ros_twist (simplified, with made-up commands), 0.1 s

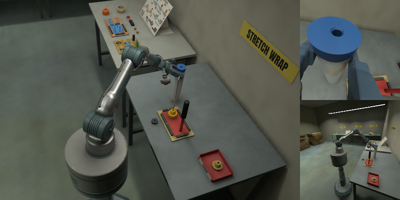R 798 180 281, 70 -45 -56, -54 -84 0, 67. Base. Camera -344 -797 1551, 46 52 -72, 79 -61 6

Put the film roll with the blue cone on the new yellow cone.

twist: {linear: {x: -0.025, y: -0.014, z: 0.213}, angular: {x: 0.00, y: 0.00, z: 0.00}}
gripper: {position: 0.061}
cmd_vel: {linear: {x: 0.000, y: 0.000}, angular: {z: 0.00}}
